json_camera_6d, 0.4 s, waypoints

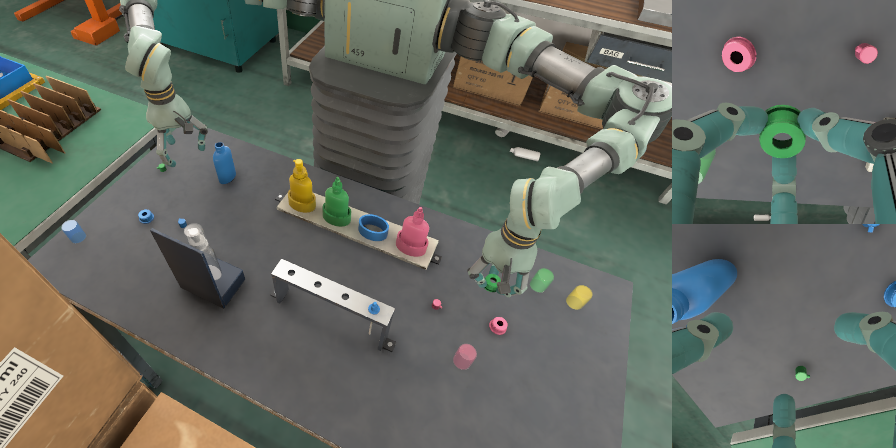R -380 -184 1055, 0 62 79, -97 19 -15, 77, tips 0 -47 147, 40 23 147, -40 23 147. L 316 115 867, -1 62 78, -99 10 -9, 25, tips 0 19 146, 18 -10 145, -18 -10 145. Base. Camera 861, 1 -62 -79
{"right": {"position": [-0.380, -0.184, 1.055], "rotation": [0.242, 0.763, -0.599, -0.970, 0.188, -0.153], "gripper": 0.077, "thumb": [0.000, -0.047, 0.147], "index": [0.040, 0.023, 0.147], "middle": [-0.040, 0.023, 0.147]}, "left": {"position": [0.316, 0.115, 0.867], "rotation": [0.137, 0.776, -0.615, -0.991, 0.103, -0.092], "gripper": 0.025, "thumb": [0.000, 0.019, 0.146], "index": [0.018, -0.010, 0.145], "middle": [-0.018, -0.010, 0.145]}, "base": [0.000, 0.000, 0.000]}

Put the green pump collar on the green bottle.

{"right": {"position": [-0.471, -0.204, 1.130], "rotation": [0.410, 0.721, -0.559, -0.912, 0.312, -0.265], "gripper": 0.077, "thumb": [0.000, -0.047, 0.147], "index": [0.041, 0.023, 0.147], "middle": [-0.041, 0.024, 0.147]}, "left": {"position": [0.213, 0.050, 0.872], "rotation": [0.858, 0.409, -0.311, -0.514, 0.672, -0.533], "gripper": 0.010, "thumb": [0.000, 0.009, 0.141], "index": [0.004, -0.002, 0.138], "middle": [-0.004, -0.002, 0.138]}, "base": [0.000, 0.000, 0.000]}
